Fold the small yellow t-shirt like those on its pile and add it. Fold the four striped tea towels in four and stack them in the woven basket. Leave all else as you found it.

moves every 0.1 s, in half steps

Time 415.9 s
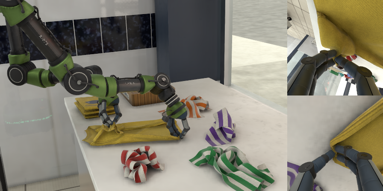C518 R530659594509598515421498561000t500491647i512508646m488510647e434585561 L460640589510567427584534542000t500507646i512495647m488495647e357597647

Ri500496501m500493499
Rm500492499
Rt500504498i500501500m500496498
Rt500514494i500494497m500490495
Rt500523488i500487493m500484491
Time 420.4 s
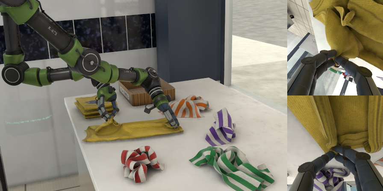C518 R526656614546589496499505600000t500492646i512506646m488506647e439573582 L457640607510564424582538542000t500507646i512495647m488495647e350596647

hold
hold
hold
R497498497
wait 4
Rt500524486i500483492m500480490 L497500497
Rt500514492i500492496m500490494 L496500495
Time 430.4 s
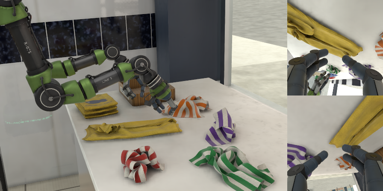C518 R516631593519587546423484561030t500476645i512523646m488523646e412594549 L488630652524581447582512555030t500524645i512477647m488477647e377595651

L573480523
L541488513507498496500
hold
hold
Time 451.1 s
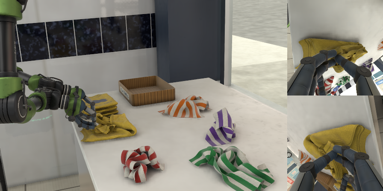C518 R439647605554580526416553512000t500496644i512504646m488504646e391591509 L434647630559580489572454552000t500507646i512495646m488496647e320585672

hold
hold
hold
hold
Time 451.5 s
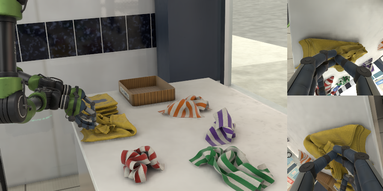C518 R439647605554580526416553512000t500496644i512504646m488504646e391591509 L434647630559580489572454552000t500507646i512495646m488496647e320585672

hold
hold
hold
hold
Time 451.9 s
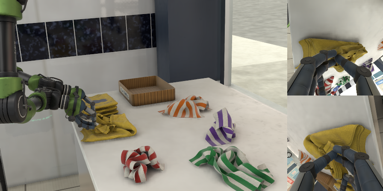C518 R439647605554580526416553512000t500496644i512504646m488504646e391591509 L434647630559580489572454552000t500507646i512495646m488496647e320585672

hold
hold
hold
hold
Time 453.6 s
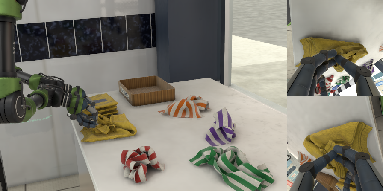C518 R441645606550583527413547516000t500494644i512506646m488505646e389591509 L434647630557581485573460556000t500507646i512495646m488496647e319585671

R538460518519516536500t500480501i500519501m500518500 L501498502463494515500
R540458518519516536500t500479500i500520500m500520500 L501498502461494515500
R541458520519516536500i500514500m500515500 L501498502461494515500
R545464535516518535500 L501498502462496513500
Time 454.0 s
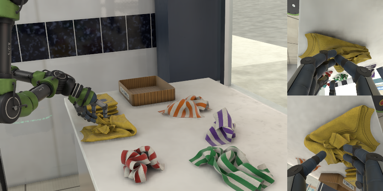C518 R446639609535588531408527527038t500471645i512527647m488526647e383592514 L434647630550581469573479565000t500507646i512495646m488496647e314584662

R548474551514522535500 L501498502464498512500m500520489
R553484568512524534500m500502500 L501498504468500511500
R556492580509526533500 L503498503468500511500
R557496586509528533500 L503498503470502511500
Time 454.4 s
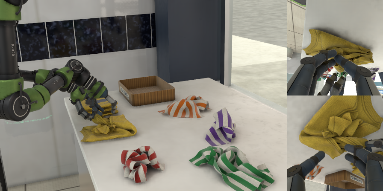C518 R454637619523591534409508540042t500469645i512528647m488528647e385596529 L434647631545577456574495567000t500507646i512495646m488496647e312585652

R558496587509528533500 L502498501470502513500
R556496588509528533500 L502498499470502513500
R555496584507526531500 L502498499472502510500
R540496561504520522500 L499498498479502508500
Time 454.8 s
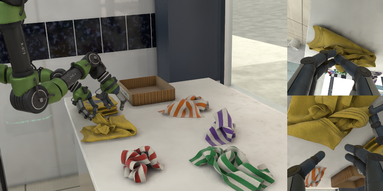C518 R463637633512593535416490553042t500469645i512529647m488529647e396597548 L434647631540572444574510566000t500507646i512495646m488496647e315586644

hold
R508498512
R501498502502502501500 L498498499498500501500
hold
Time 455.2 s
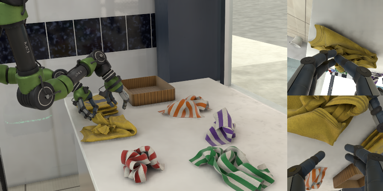C518 R465637636510593535418487556042t500469645i512529647m488529647e400596554 L434647631539571441574514566000t500507646i512495646m488496647e316586642

hold
hold
L499500498
hold
hold
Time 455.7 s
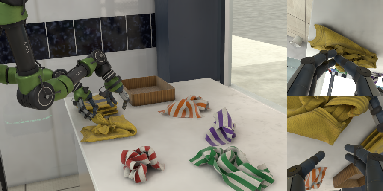C518 R465637636510593536418487556042t500469645i512529647m488529647e399596554 L434647631539571441574514566000t500507646i512495646m488496647e316586641

hold
hold
hold
hold
hold
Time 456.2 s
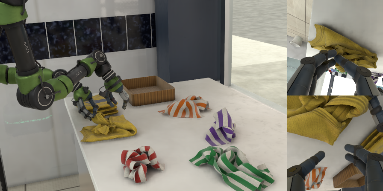C518 R465637636510593536418487556042t500469645i512529647m488529647e399596554 L434647631539571441574514566000t500507646i512495646m488496647e316586641

hold
hold
hold
hold
hold
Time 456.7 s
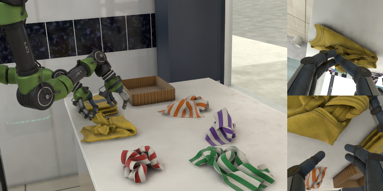C518 R465637636510593536418487556042t500469645i512529647m488529647e399596554 L434647631539571441574514566000t500507646i512495646m488496647e316586641

hold
hold
hold
hold
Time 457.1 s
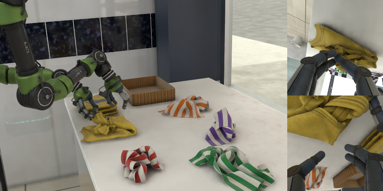C518 R465637636510593536418487556042t500469645i512529647m488529647e399596554 L434647631539571441574514566000t500507646i512495646m488496647e316586641

hold
hold
hold
hold
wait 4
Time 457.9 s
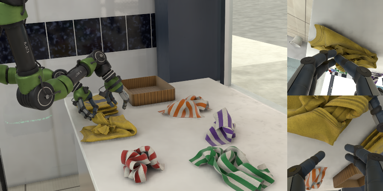C518 R465637636510593536418487556042t500469645i512529647m488529647e399596554 L434647631539571441574514566000t500507646i512495646m488496647e316586641

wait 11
R498502501498500501500
R502520506492502500500
R506540513484506502500
R507556519480508502500
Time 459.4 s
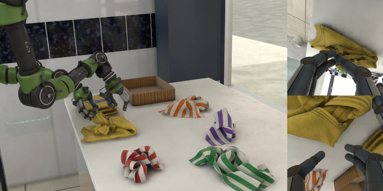C518 R465640637509595531419489558042t500469645i512529647m488529647e401595556 L434647631539571441574514566000t500507646i512495646m488496647e316586642

R507562519480508502500
R506556515482504501500
R504546507485502500500
R501538504489500499500
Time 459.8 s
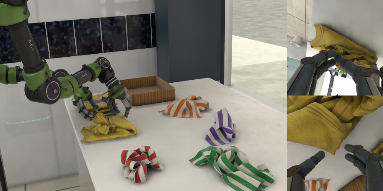C518 R467649639510597522421494561042t500469645i512529647m488529647e404594562 L434647631539571441574514566000t500507646i512495646m488496647e316586642

R500534500491500498500
R498524501
hold
hold
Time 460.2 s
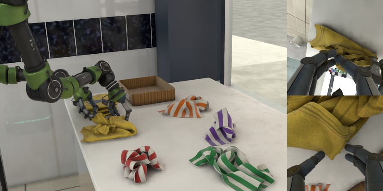C518 R467653639510598519421497561042t500469645i512529647m488529647e405593565 L434647631539571441574514566000t500507646i512495646m488496647e316586642

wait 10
Rt500501500i500498500m500498500
Rt500504500i500495500m500495500
hold
Rt500504500i500495500m500495500
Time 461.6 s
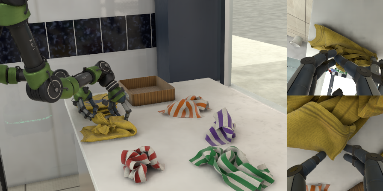C518 R467653639510598519421497561035t500473645i512525647m488525647e405593565 L434647631539571441574514566000t500507646i512495646m488496647e316586641

Rt500504500i500495500m500495500
Rt500504500i500495500m500495500
Rt500504500i500495500m500495500
Rt500504501i500495500m500495500
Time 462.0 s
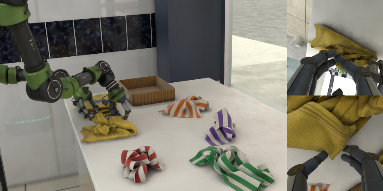C518 R467653639510598519421497561025t500477645i512519647m488519647e405593565 L434647631539571441574514566000t500507646i512495646m488496647e316586641

Rt500504501i500495500m500495500
Rt500504500i500494500m500495500
Rt500506500i500494500m500495500
Rt500506500i500494500m500495500
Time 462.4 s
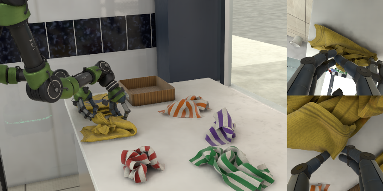C518 R467653639510598519421497561014t500482646i512513647m488514647e405593565 L434647631539571441574514566000t500507646i512495646m488496647e316586641

Rt500505500i500494500m500495500
Rt500506500i500494500m500495500
Rt500506500i500494500m500495500
Rt500506500i500493500m500494500
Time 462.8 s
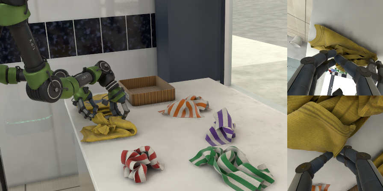C518 R467653639510598519421497561002t500489646i512507647m488508647e405593565 L434647631539571441574514566000t500507646i512495646m488496647e316586641

Rt500506500i500493500m500494500
Rt500506500i500493499m500494500
Rt500507499m500494499
Rt500505498m500497499
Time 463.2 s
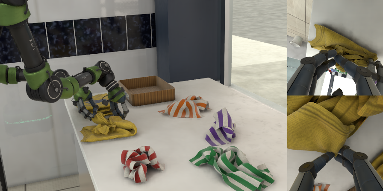C518 R467653639510598519421497561000t500491647i512505649m488505648e405593565 L434647631539571441574514566000t500507646i512495646m488496647e316586641

Rt500515493i500487494m500489495
Rt500523487i500480490m500482491
Rt500527483i500476487m500478488
Rt500527484
hold
Rm500480489
hold
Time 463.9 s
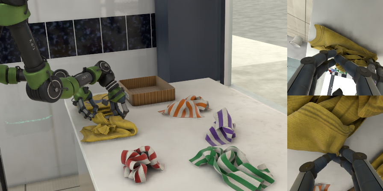C518 R467653639510598519421497561000t500495645i512504648m488499645e405593565 L434647631539571441574514566000t500507646i512495646m488496647e316586641

hold
hold
hold
hold
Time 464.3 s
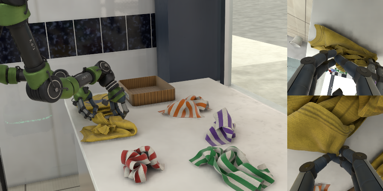C518 R467653639510598519421497561000t500495645i512504648m488498645e405593565 L434647631539571441574514566000t500507646i512495646m488496647e316586641

hold
hold
hold
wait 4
R499496496
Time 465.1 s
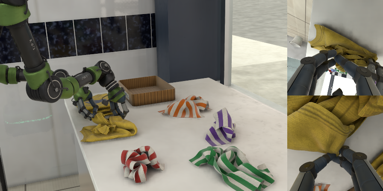C518 R467653639510598519421497561000t500495645i512504648m488498645e405593565 L434647631539571441574514566000t500507646i512495646m488496647e316586641

R498486492502500499500
R495472489504502499500
R494462485506502498500
R491458484506502498500
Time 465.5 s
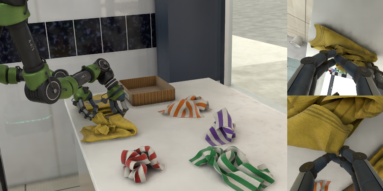C518 R466649638511597521421496562000t500495645i512504648m488498645e404594563 L434647631539571441574514566000t500507646i512495646m488496647e316586641

R490458478506500498500
R487460477506498498500
R486462473
R484464471504496499500
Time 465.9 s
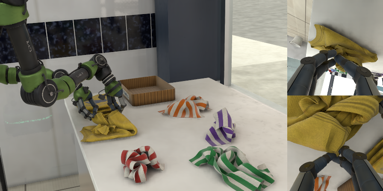C518 R464643635511597523421495561000t500495645i512504648m488498645e401595558 L434647631539571441574514566000t500507646i512495646m488496647e316586641

R483464469503496497500
R484466471503496497500
R488474479
R492486486502498499500
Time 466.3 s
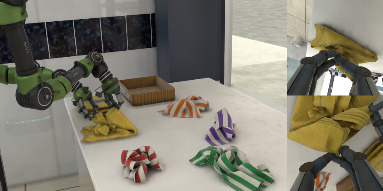C518 R462638631512596525420495559000t500495645i512504648m488498645e399596553 L434647631539571441574514566000t500507646i512495646m488496647e316586641

hold
hold
hold
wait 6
R492494486501498498500
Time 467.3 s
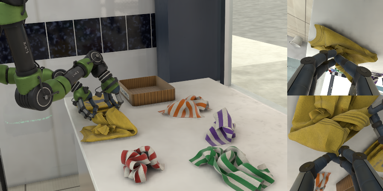C518 R462638630512596526419494559000t500495645i512504648m488498645e398596553 L434647631539571441574514566000t500507646i512495646m488496647e316586641

R484488471505496495500 L498498501
R476484461507494494500 L498496501
R473482456506494492500
R472480454506494492500 L498496499
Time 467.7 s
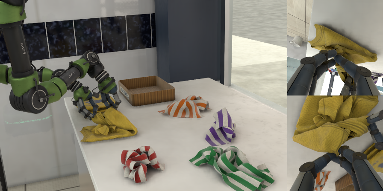C518 R460636626514595528418495557000t500495645i512504648m488498645e395597546 L434647631539571441574514566000t500507646i512495646m488496647e316586641

R472482454506494492500 L498496501
R472484454506492492500
R471490456508492492500 L498496501502500499500
R469496457507490490500 L498498501506500498500
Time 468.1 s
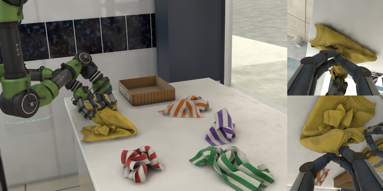C518 R455634619517593532416497553000t500495645i512504648m488498645e389597537 L434646631539571441574514566000t500507646i512495646m488496647e316586641

R467502457507490488500 L498498501508500498500
R465506456506490486500 L498498501508498498500
R465508456506490484500 L498498501508498498500
R465510456506490484500 L498498501508498498500
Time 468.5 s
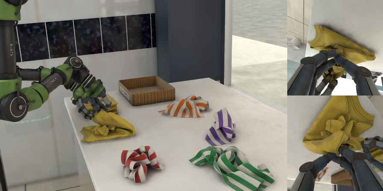C518 R450634612522591536413501549000t500495645i512504648m488498645e383595525 L434646631540573444574510567000t500507646i512495646m488496647e315586642

R463512458506490484500 L498498501508498498500
R465518464506492486500 L498500501508498498500
R467526470506494486500 L498500501510496497500
R468532474506496486500t500523486 L498502501510496497500
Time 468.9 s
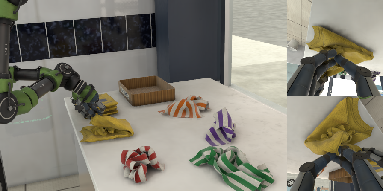C518 R445637607527587540411507545000t500495645i512504648m488498645e380592514 L434646632542574448573507568000t500507646i512495646m488496647e314585644

R466536476506496486500 L498502501510496497500
R466538476508496485500 L500502500508498498500
R469536478508496485500 L500502500508498498500
R476526482
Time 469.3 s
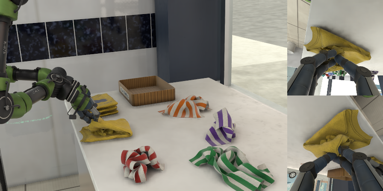C518 R440642603533583544411513544000t500495645i512504648m488498645e380589505 L434646632543576452572502569000t500507646i512495646m488496647e313585647

R487516489
R495506495501498498500 L500500500502500499500
hold
hold
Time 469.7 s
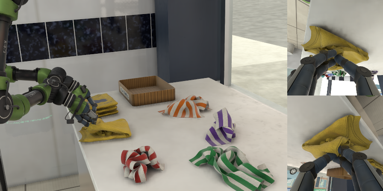C518 R439644602535582545411515543000t500495645i512504648m488498645e381587502 L434647632544577453572501569000t500507646i512495646m488496647e313585648

hold
R494510500495498495500 L493506498510498497500
R489520499489496491500 L489514497521496492500
R483528499485494485500 L484520494528496490500
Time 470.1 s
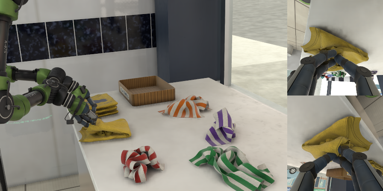C518 R438645602536582544411517542000t500495645i512504648m488498645e383588502 L433647632545578457571498570000t500507646i512495646m488496647e312585651

R483530499485494483500 L484520496532496487500
R481530497482494482500 L484520496532498487500
R481530497482492480500 L486520496533500484500
R481530497479490479500 L486520496531502485500
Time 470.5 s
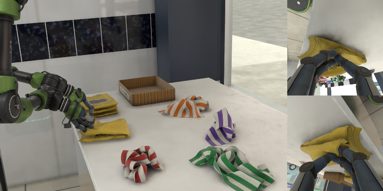C518 R435650601543582538412529537000t500495645i512504648m488498645e388589503 L431651631550581471570482569000t500507646i512495646m488496647e313583663

R481528497479490479500 L488520495531502485500
R487520497 L491514496521502488500
R491512498492496492500
hold
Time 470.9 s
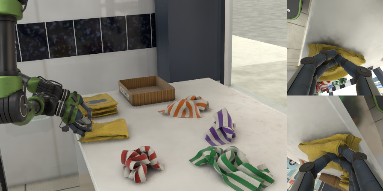C518 R433654601549581533413540530000t500495645i512504648m488498645e393590506 L429654631556581481569468565000t500507646i512495646m488496647e317584672

hold
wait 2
Rt500519488i500481489m500488493 Lt500477487i500515492m500517491
R500500500499500498500t500505495i500497496m500503498 Lt500492494i500502497m500503496
Rt500487500i500516500m500516501 Lt500510499i500488500m500488499
